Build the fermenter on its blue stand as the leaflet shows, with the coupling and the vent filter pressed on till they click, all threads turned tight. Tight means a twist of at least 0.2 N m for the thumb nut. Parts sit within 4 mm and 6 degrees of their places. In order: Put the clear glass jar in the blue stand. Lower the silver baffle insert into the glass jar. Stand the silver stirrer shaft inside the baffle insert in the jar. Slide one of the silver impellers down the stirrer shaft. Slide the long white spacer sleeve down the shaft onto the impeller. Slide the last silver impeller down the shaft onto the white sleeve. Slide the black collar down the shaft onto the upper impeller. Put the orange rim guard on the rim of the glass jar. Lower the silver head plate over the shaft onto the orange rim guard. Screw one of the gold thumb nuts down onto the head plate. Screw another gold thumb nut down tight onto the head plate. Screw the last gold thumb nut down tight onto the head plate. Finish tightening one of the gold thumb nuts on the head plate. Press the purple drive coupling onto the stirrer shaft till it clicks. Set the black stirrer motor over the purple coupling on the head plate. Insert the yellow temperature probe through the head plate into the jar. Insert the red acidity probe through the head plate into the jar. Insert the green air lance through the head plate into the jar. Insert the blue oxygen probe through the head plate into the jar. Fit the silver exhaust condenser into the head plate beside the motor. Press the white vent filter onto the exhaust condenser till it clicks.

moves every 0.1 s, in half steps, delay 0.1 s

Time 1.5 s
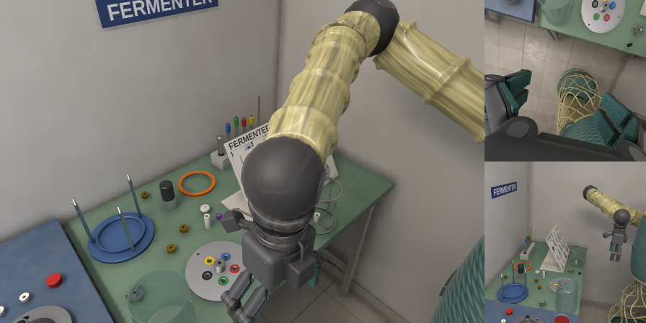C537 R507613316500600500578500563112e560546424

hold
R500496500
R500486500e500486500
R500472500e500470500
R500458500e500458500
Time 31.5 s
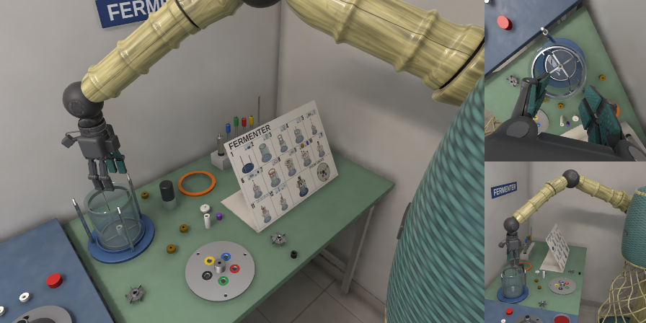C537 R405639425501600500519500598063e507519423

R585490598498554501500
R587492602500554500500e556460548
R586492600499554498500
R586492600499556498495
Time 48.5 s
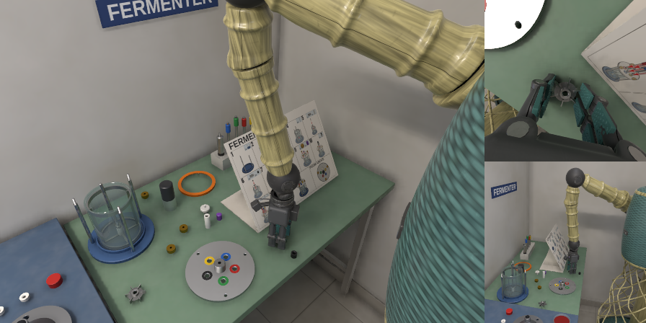C537 R522692413501600500536500593045e499517404

R500500500500500500490
R500500500500500500490
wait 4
R495478498
R488454499500498500500
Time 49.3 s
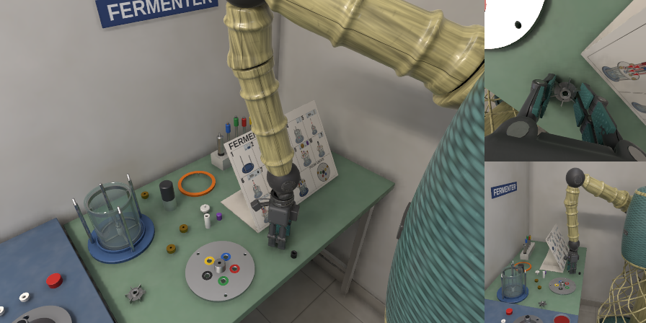C537 R522692413501600500536500593044e499517404

R478428500500494500500
R470408502500492500500
R453396504500488500500
R438400502500484500500
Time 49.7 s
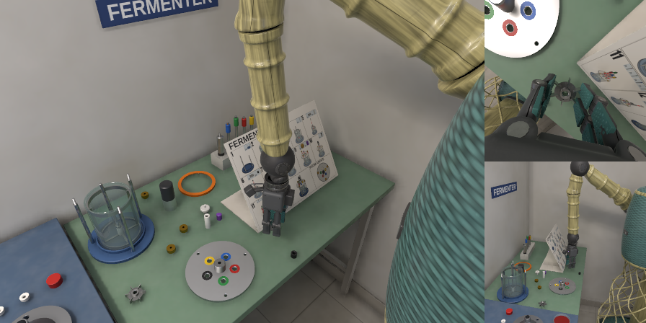C537 R516675414501600500532500595044e507501405

R417414504500478500500
R398430506498474501500
R386446506497472499500e562486579
R383454507500472500500e545504571
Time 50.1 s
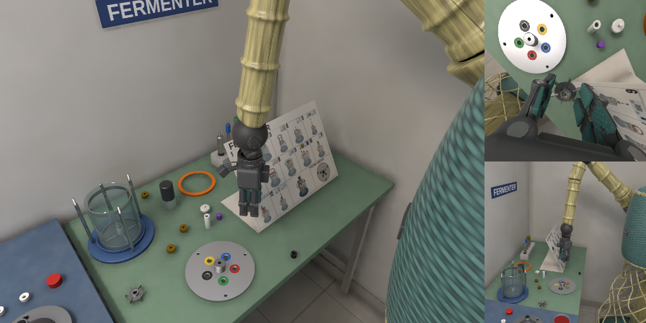C537 R497658414501600500515500599044e524484415

R382454506501470502500e530514559
R384454505499470503500e517520547
R383454503498470501500e506528539
R380454507500470500500e496532533
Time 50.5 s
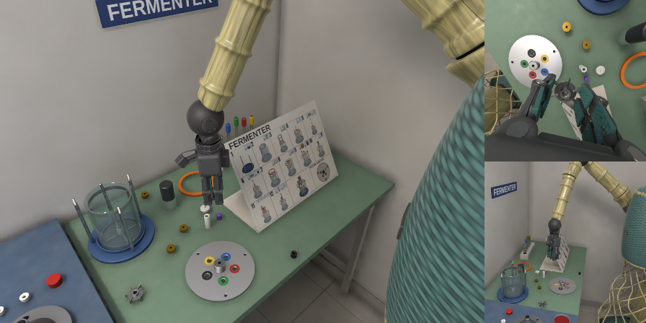C537 R475649415501600500495500600044e531486428

R382456506501472502500e488536526
R381454504501470502500e482538518
R381454504501470502500
R384456505501470502500
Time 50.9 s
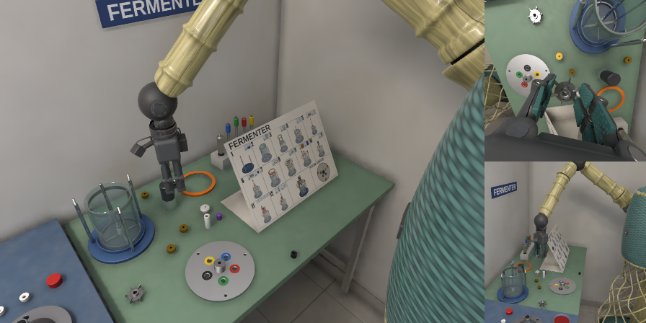C537 R446638417501600500470501595044e529494434

R382454506499470503500
R384454505498470501500
R386456504500472500500
R390460504501474502500e453554477
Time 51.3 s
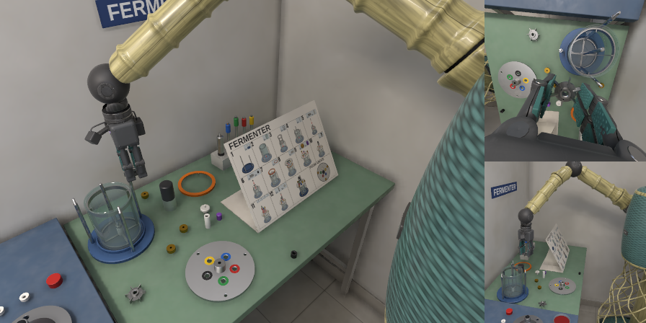C537 R420628418502600499450502586044e522504434

R407464502501476502500e458550479
R428472503501480502500e465540480
R452482502502488504500e476524483
R473490500501494502500
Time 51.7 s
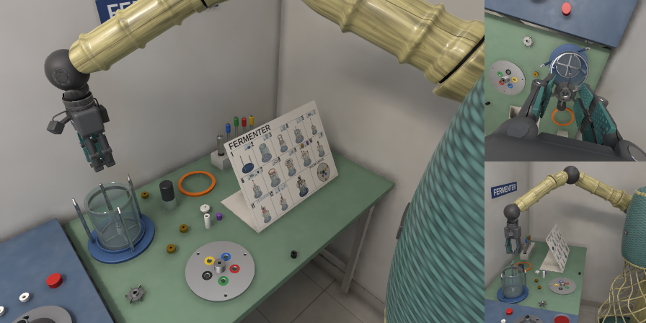C537 R402621419501600499436502577044e512515429

hold
hold
hold
R500500500
R499502498
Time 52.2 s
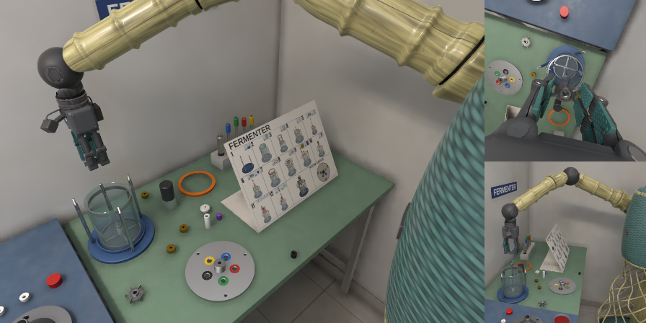C537 R400620419501600500435501576044e510517428

R498518496
R498540496
R496560496
R496566496
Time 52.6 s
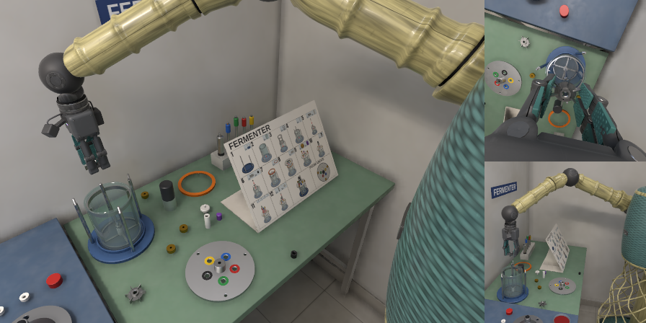C537 R399624418501600499435501576044e509519427

R497556495
R498538496
R499524498
R499520498
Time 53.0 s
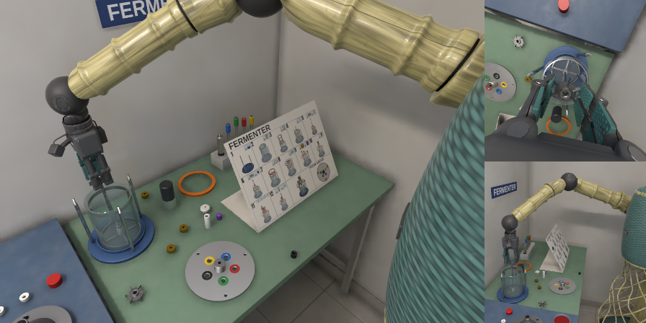C537 R398636418501600499435501576044e506526426

R500512500
hold
hold
hold
